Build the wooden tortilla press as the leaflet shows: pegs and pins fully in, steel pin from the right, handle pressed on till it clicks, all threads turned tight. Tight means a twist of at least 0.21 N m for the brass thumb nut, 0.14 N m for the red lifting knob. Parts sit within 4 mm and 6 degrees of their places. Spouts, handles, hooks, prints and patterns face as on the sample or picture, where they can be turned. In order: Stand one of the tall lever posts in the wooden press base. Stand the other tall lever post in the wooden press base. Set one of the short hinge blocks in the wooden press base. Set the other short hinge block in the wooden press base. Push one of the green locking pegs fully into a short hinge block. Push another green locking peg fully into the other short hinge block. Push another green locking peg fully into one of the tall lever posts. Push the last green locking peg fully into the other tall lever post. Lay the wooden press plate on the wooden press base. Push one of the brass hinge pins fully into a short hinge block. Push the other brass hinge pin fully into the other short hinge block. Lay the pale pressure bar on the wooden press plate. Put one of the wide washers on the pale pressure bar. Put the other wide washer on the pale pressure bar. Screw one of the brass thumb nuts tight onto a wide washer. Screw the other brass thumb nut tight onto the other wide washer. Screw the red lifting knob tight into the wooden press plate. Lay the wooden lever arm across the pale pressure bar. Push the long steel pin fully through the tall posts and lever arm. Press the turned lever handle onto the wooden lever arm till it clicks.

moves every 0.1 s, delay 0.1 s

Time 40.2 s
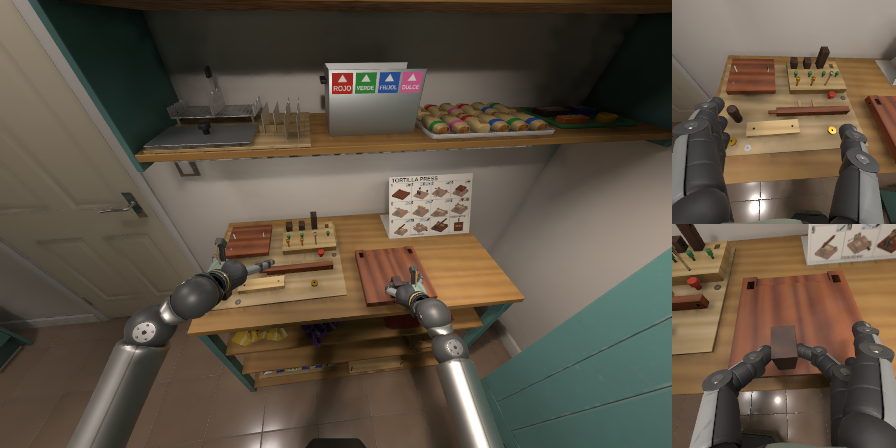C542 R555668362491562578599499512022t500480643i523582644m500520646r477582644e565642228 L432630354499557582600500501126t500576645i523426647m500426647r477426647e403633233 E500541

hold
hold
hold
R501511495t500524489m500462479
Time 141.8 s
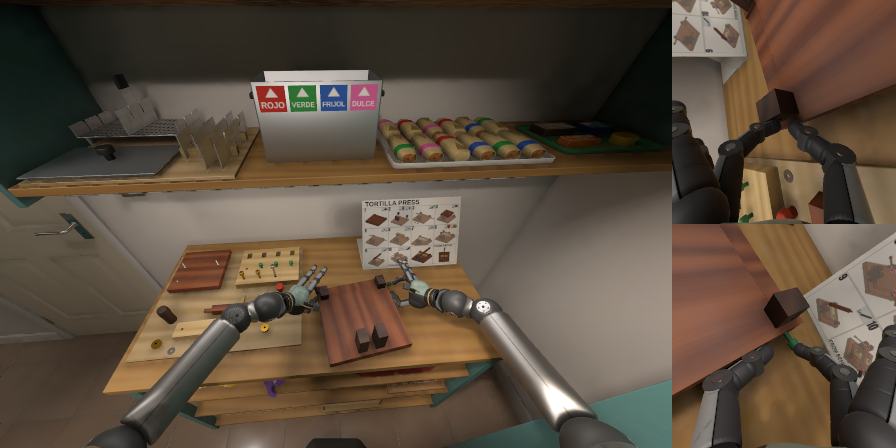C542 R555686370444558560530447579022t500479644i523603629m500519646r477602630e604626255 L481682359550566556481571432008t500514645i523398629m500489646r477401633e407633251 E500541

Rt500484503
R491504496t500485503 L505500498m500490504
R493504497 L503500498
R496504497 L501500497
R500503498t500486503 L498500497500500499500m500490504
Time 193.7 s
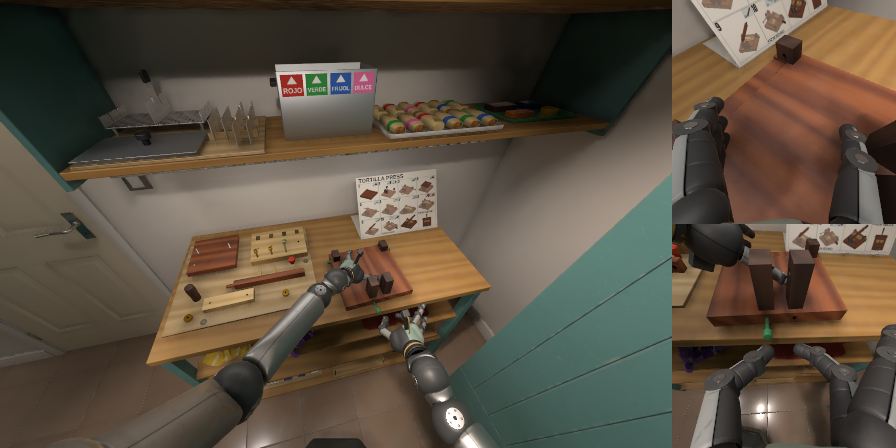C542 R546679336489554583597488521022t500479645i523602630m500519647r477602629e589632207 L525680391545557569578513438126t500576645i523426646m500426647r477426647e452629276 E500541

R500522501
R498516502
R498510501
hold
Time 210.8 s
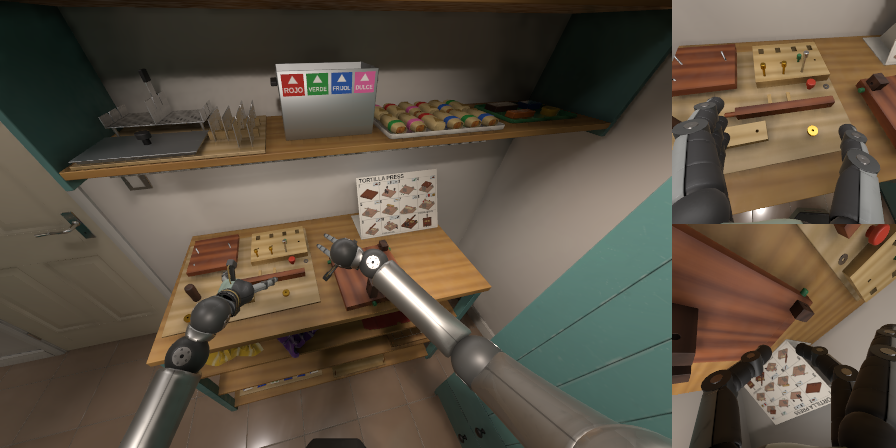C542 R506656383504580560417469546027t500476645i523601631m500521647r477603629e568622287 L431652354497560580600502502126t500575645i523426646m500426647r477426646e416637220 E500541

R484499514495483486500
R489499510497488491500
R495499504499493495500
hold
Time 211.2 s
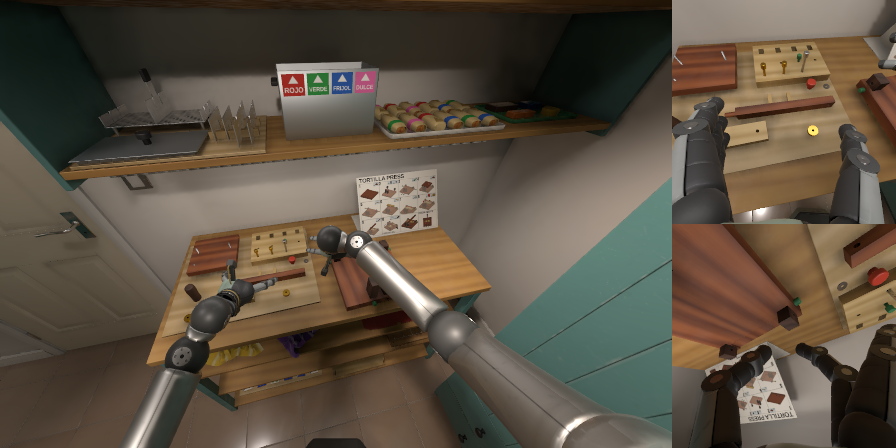C542 R499656389506583555404491525027t500476645i523601631m500521647r477603629e559615296 L431652354498560580600501502126t500575645i523426646m500426647r477426646e416637220 E500541

hold
hold
hold
hold
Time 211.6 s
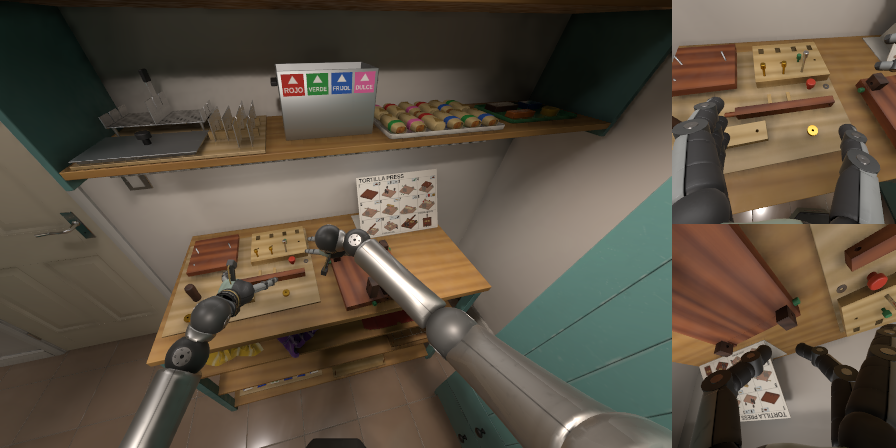C542 R498656389506583555403493522027t500476645i523601631m500521647r477603629e558614296 L431652354497560580600502502126t500575645i523426646m500426647r477426646e416637220 E500541

hold
R501498498 L502499499
R501498497 L503499499
hold
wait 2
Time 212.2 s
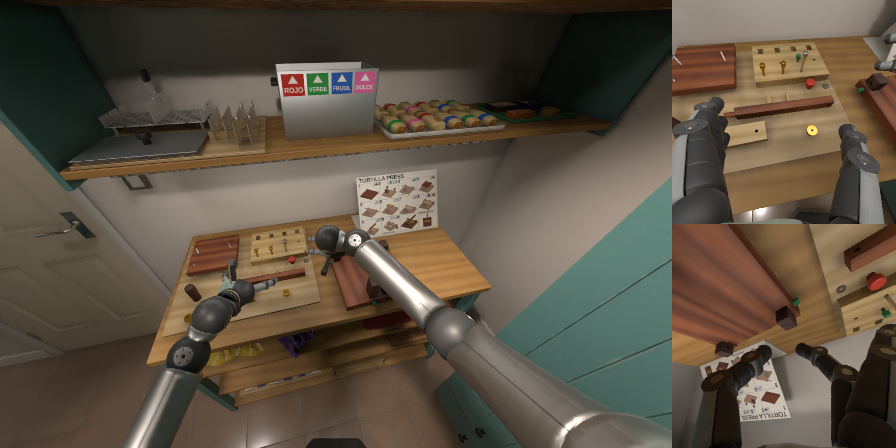C542 R498656389506583555403493522027t500476645i523601631m500521647r477603629e558614296 L431652354498560580600502502126t500575645i523426646m500426647r477426646e416637220 E500541

B501501500
B508507503
B519516508
B529525513
B537533517
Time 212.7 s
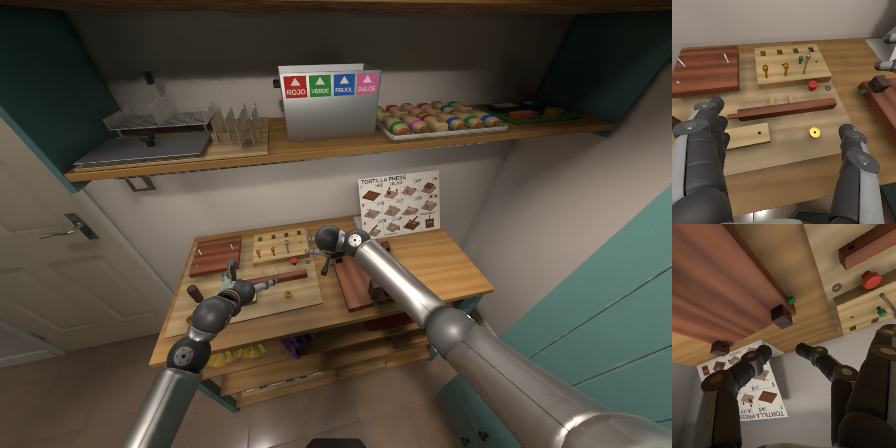C541 R497655390506583556403492522027t500476645i523601631m500521647r477603629e556614299 L430651355497559581600502502126t500575645i523426646m500426647r477426646e414638223 E500541

L495503503 B543538520
B547540521
B546540521
B542537519
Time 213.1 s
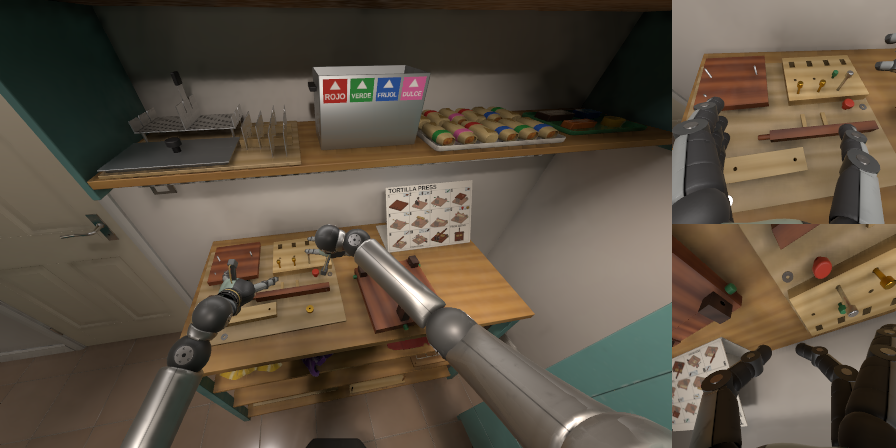C542 R498656389506583555403493522027t500476645i523601631m500521647r477603629e558614296 L431652354497560580600502502126t500575645i523426646m500426647r477426646e416637221 E500541

R503497496 B537532517
L503497496 B530526514
B520518509
B509508504
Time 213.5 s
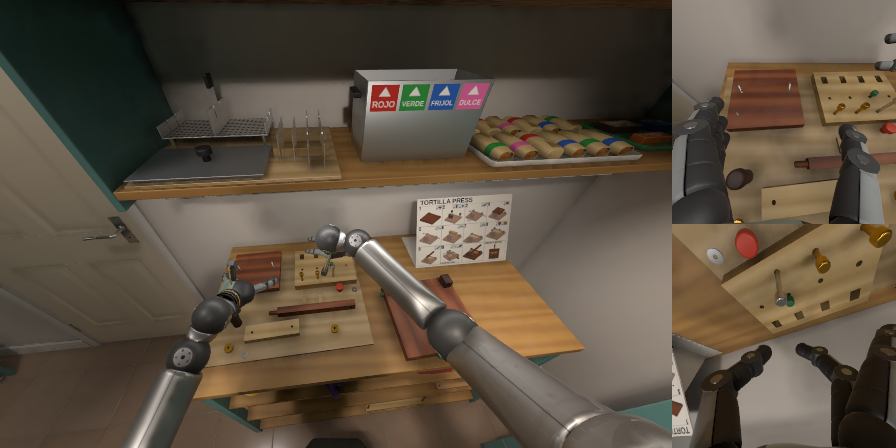C542 R499656388506583555403493522027t500476645i523601631m500521647r477603629e559614295 L432652353498560580600501502126t500575645i523426646m500426647r477426646e417637219 E500541

hold
R504497496500500501500
hold
hold
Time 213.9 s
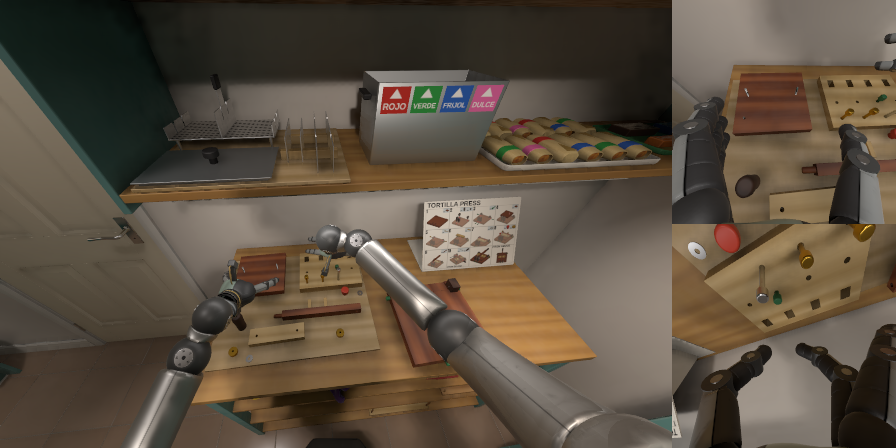C542 R499655388506583555403492522027t500476645i523601631m500521647r477603629e558615296 L432651353498560580600502502126t500575645i523426646m500426647r477426646e416637220 E500541

hold
hold
hold
hold
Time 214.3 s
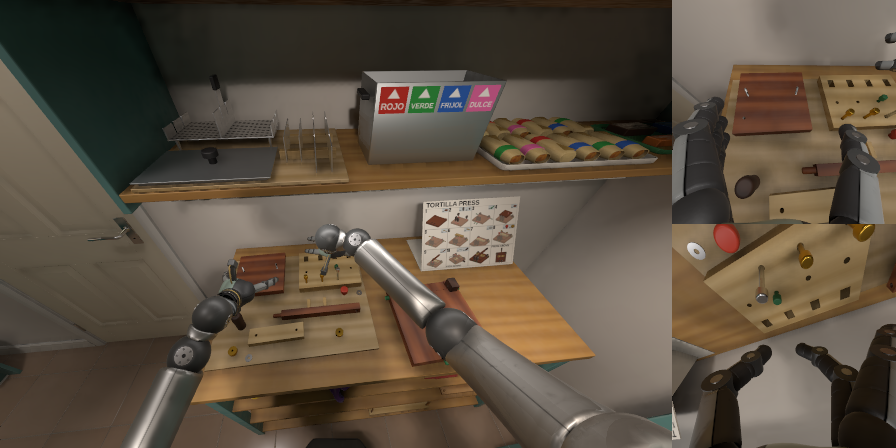C542 R498656389506584555403492522027t500476645i523601631m500521647r477603629e558614296 L431652354498560580600501502126t500575645i523426646m500426647r477426646e417637220 E500541

hold
R502506497
R501514497
R502518496
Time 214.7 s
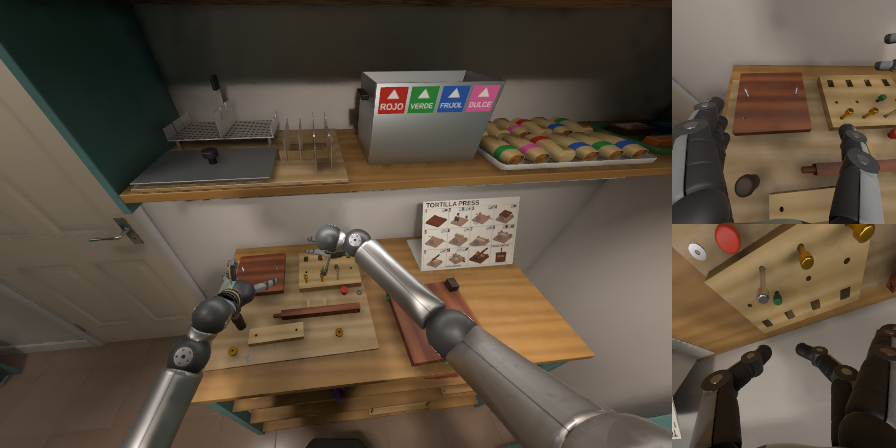C542 R498656389506583555403492522027t500476645i523601631m500521647r477603629e558615296 L431652354497560580600502502126t500575645i523426646m500426647r477426646e416637221 E500541

R502516496500500500500
R502510497
hold
hold
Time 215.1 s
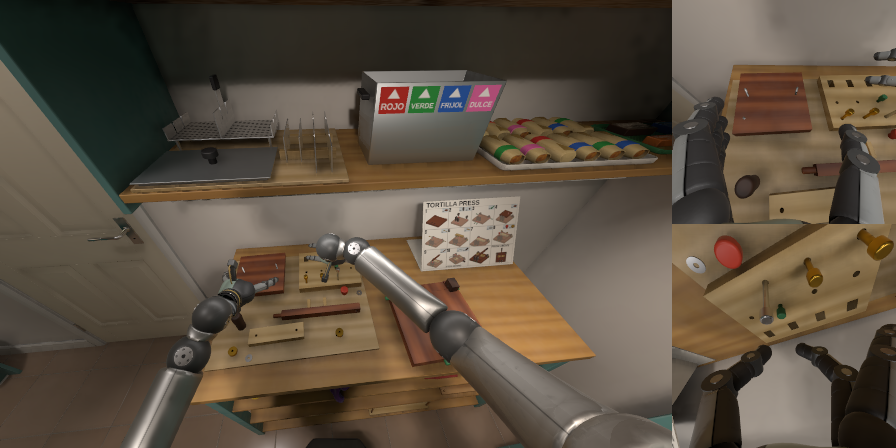C542 R499663387506584555403493523027t500476645i523601631m500521647r477603629e560615295 L431652354498560580600502502126t500575645i523426646m500426647r477426646e416637220 E500541

hold
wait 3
R500498499
hold
hold
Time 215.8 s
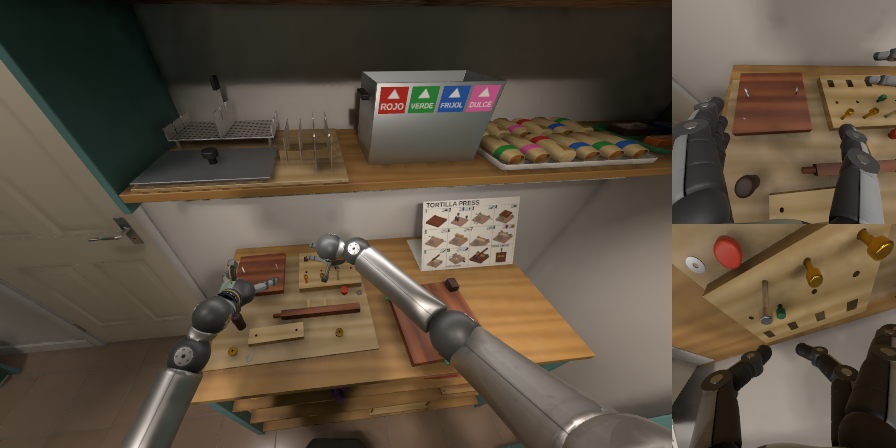C542 R498663388506584555403493522027t500476645i523601631m500521647r477603629e560615295 L431652354498560580600502502126t500575645i523426646m500426647r477426646e416637220 E500541

hold
R501504500
R502510501
R502519503500500499500
R502525505
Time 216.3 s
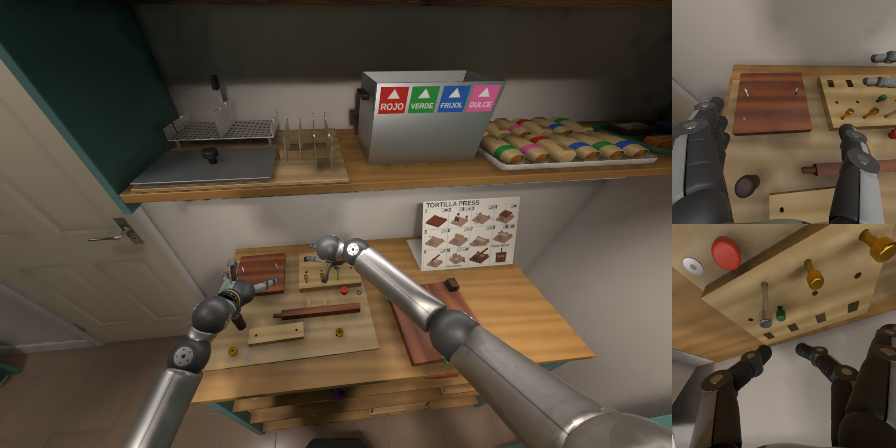C542 R499665388506584555403493522027t500476645i523601631m500521647r477603629e559615296 L431652354498560580600502502126t500575645i523426646m500426647r477426646e416637220 E500541

R501528506
R501526506
R502520505
R502515504t500501500i500502498m500498500
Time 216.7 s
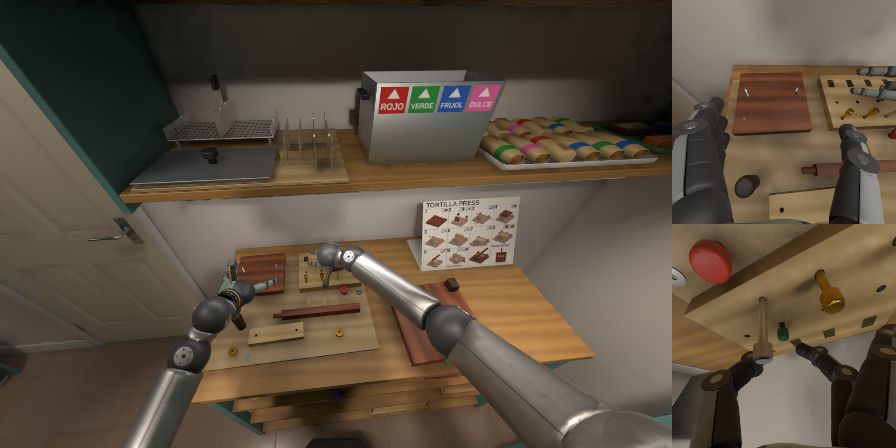C542 R499677391507584554403494523027t500476645i523601631m500521647r477603629e557613297 L431652354497560580600502502126t500575645i523426646m500426647r477426646e416637220 E500541

R501509502t500505500m500495500
R501504501
Rm500495500
Rt500505500m500495500
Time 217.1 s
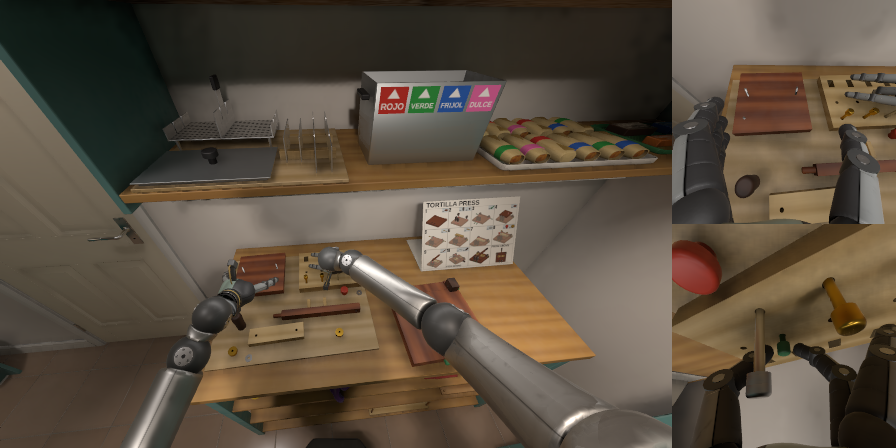C542 R499682393507584555403494522020t500479645i523600631m500518647r477603629e555612298 L431652354498560580600502502126t500575645i523426646m500426647r477426646e416637220 E500541

Rm500495500
Rt500504500m500495500
Rt500501500m500498499
Rt500510496i500501499m500483492r500498502
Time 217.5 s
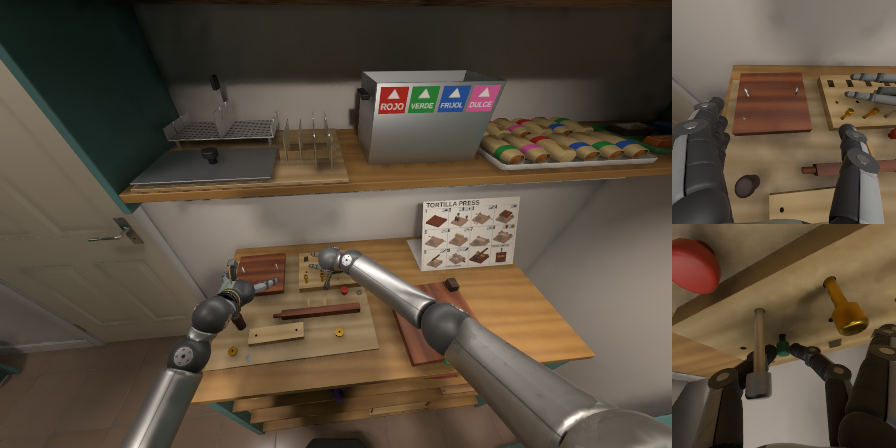C542 R499682393507584555403493522013t500483645i523600632m500514647r477603629e555612298 L431652354498560580600502502126t500575645i523426646m500426647r477426646e416637220 E500541

Rt500521490i500498502m500469482r500495504
Rt500528485i500495504m500461474r500494505
Rt500527485i500493505r500494505
Ri500493505m500461474r500494505
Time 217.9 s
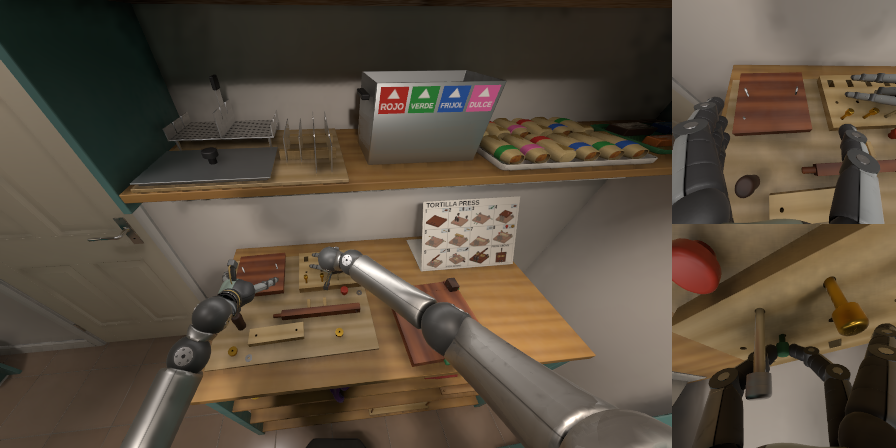C542 R499682393507584555403493522009t500485644i523598634m500512646r477598633e555612298 L431652354498560580600502502126t500575645i523426646m500426647r477426646e416637220 E500541

Ri500493505r500494505
R501495499i500493504r500493505
R501490499
R501482498t500525486i500496502
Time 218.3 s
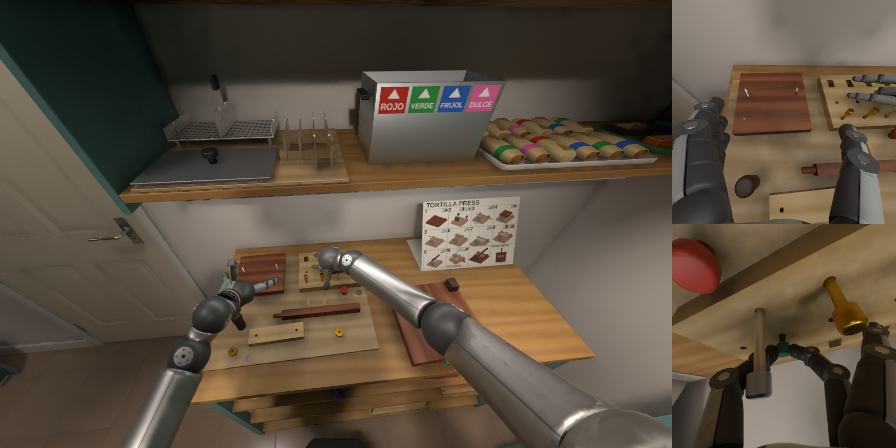C542 R499681393507584555403493522008t500486644i523589640m500512646r477592638e555612298 L431652354498560580600502502126t500575645i523426646m500426647r477426646e416637220 E500541

R501475498i500494503r500498501
R501469499
R501466499500501501500i500495503r500497501
R503464497499503504500i500496502r500496502
